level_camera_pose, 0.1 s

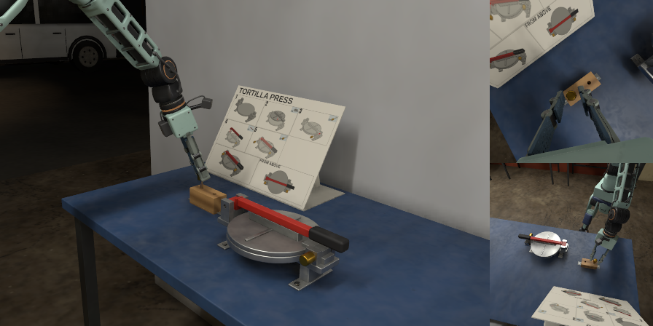R -105 416 1173, 34 93 14, 38 0 -93, 34. Base. Camera 1363, 1 32 95, 100 -3 0
R474604543534593514538500407034 B500500500

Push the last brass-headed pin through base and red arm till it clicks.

R474604543534593514537500407001
